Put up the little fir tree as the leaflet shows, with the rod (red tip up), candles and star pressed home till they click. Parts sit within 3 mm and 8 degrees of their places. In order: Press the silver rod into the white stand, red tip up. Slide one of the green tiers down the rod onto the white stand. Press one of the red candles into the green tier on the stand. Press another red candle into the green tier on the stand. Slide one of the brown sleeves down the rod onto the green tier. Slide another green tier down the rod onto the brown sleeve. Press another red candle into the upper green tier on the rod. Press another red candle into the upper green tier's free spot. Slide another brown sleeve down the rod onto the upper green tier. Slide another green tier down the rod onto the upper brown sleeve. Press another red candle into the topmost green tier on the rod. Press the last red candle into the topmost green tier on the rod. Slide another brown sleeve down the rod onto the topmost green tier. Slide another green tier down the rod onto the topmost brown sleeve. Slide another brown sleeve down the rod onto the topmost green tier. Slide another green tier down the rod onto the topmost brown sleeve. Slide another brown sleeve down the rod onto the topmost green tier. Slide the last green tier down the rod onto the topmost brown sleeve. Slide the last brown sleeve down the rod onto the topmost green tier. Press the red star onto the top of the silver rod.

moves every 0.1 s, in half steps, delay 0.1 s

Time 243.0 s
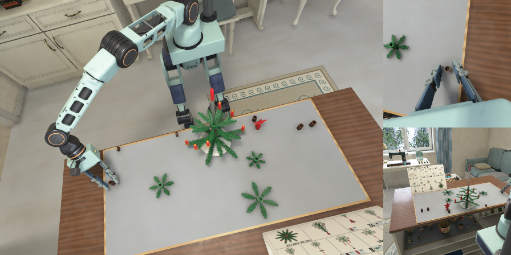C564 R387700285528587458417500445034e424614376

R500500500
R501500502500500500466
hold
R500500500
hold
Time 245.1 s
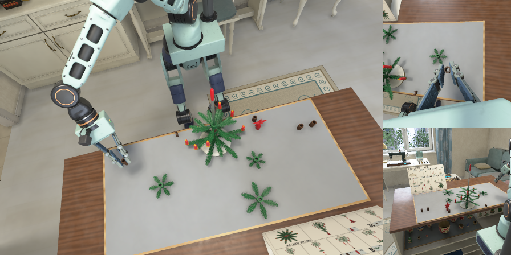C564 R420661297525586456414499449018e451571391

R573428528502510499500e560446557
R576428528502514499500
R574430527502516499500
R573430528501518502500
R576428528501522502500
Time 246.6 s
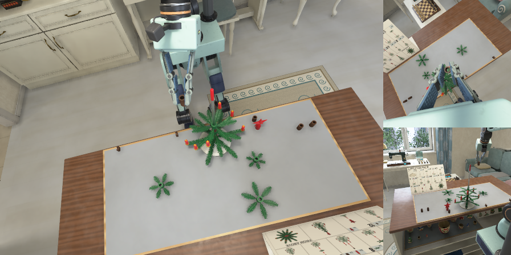C564 R481606323492586450401500516018e471545443

R582460533500534500500
R569480526500526500500
R547500518502516499500
R523506509502508499500
hold
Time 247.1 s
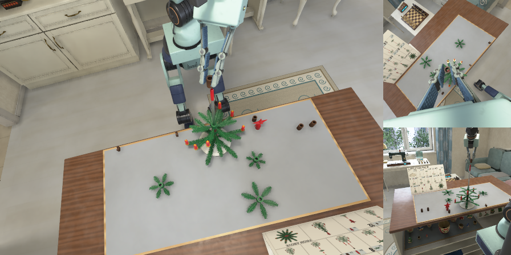C564 R499599330481587454408500538018e475545442

hold
hold
hold
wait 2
R499514498
R499526496
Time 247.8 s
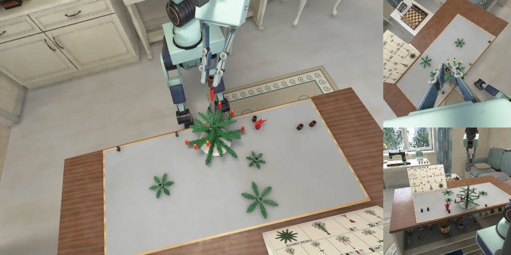C564 R499599330481587454408500539018e475545442

R499528496
R499526498
R498538501
R498556501
R500580500
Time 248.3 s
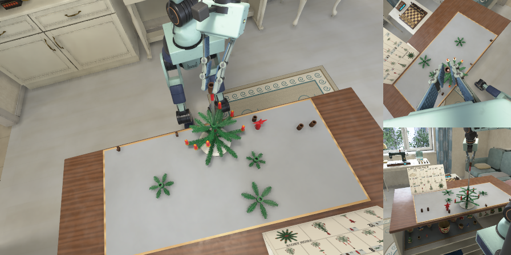C564 R499607330481587454408500539018e475545441

R500598500
R500604500
R498606501
R498608501
R498604501
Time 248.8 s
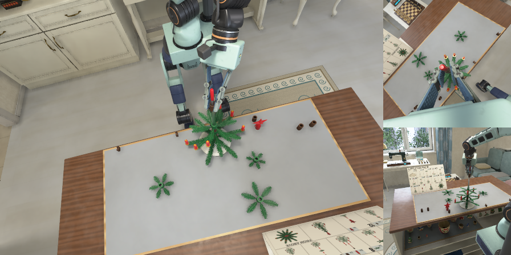C564 R499633330480587454408500539018e478546438

R500592503
R500578503
R498554501
R498532501
R498516501
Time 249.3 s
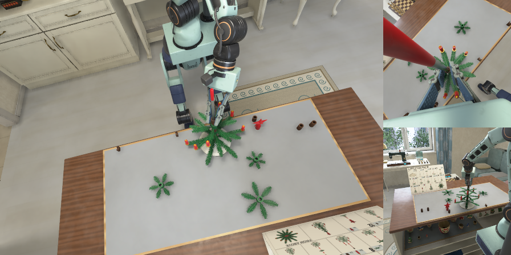C564 R499655330481586454408500539017e484548431

hold
hold
R498504501500500500517
hold
hold
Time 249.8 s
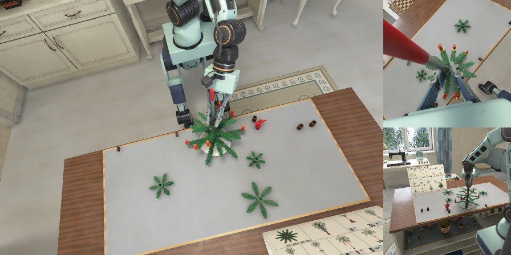C564 R498658330481586453408500539022e485548430

hold
hold
hold
R506490508500500500503
R518476524500498500500
R537466529500496500500
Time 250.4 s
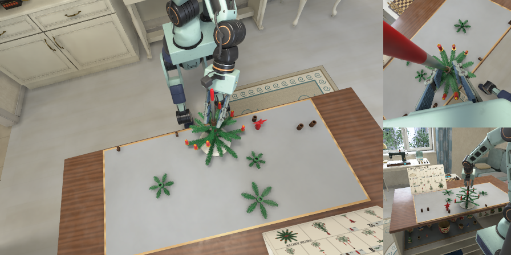C564 R499657330481586454408500539035e484548430

R559462521498492501500
R579476494497488503500
R580498462497486503500
R574520436498488501500
R561534420497488500500
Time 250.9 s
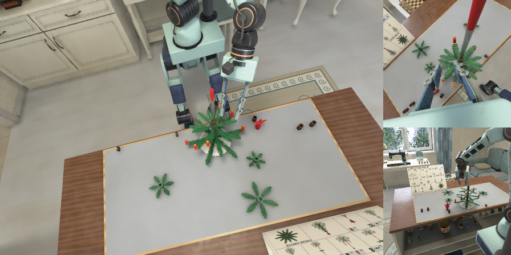C564 R515650332484585450405500531037e487548431

R549542415497490500500
R541546414494490499500
R536552412494492499500
R533556415496492498500
R531560415497492500500
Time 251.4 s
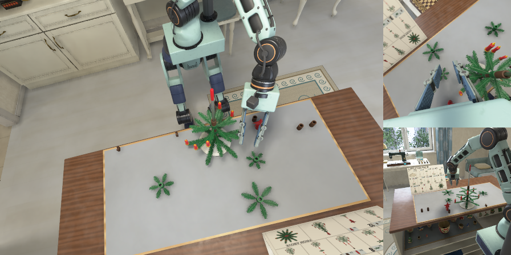C564 R529661309487584447403499523037e501559413

R526562419496494501500
R524566420494494499500
R524570423496494498500
R518572425496494498500
R515574430
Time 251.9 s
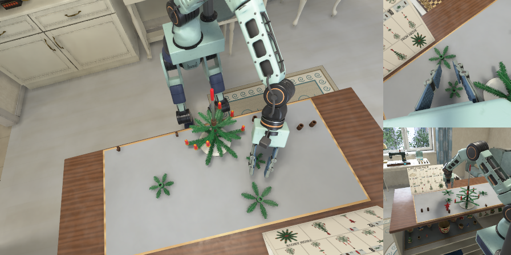C564 R537679288490583446402499518037e510577394

R510566443496496501500
R504550458
R500530474
hold
hold
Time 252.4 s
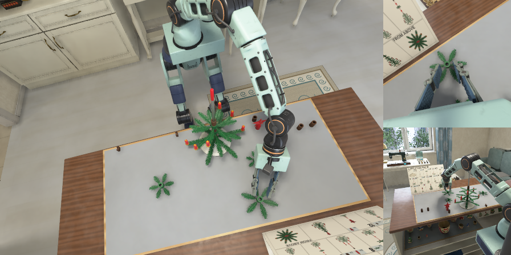C564 R539694274491582444401499515037e514593382

R500500500499498498500
hold
hold
hold
hold
R498514488
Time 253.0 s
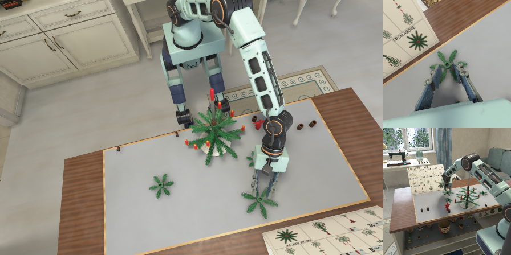C564 R539694274492582443401500514037e513593382

R496528477
R495534475
R496528480
R499514490
hold
